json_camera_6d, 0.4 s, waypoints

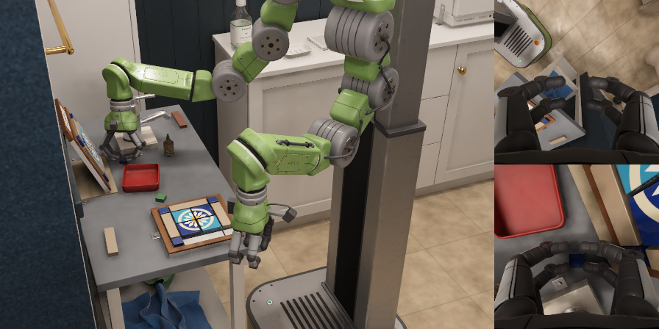R -361 -11 1939, -1 96 27, -100 -3 6, 10, tips 18 -15 129, 18 11 128, -18 17 130, -18 -17 130. L 10 189 1389, 1 84 55, -32 52 -79, 30, tips 18 23 130, 18 -23 130, -18 -23 131, -18 23 130. Base. Camera 1049, -1 -84 -54
{"right": {"position": [-0.361, -0.011, 1.939], "rotation": [-0.066, 0.270, -0.961, -0.998, -0.030, 0.060], "gripper": 0.010, "thumb": [0.018, -0.015, 0.129], "index": [0.018, 0.011, 0.128], "middle": [-0.018, 0.017, 0.130], "ring": [-0.018, -0.017, 0.130]}, "left": {"position": [0.010, 0.189, 1.389], "rotation": [0.947, 0.168, -0.273, -0.320, 0.521, -0.791], "gripper": 0.030, "thumb": [0.018, 0.023, 0.130], "index": [0.018, -0.023, 0.130], "middle": [-0.018, -0.023, 0.131], "ring": [-0.018, 0.023, 0.130]}, "base": [0.000, 0.000, 0.000]}

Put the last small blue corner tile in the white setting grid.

{"right": {"position": [-0.344, -0.028, 1.916], "rotation": [0.119, 0.267, -0.956, -0.992, 0.075, -0.103], "gripper": 0.009, "thumb": [0.018, -0.015, 0.130], "index": [0.018, 0.015, 0.131], "middle": [-0.018, 0.015, 0.131], "ring": [-0.018, -0.015, 0.131]}, "left": {"position": [0.010, 0.189, 1.389], "rotation": [0.947, 0.168, -0.273, -0.320, 0.521, -0.791], "gripper": 0.029, "thumb": [0.018, 0.023, 0.130], "index": [0.018, -0.023, 0.131], "middle": [-0.018, -0.023, 0.131], "ring": [-0.018, 0.022, 0.131]}, "base": [0.000, 0.000, 0.000]}
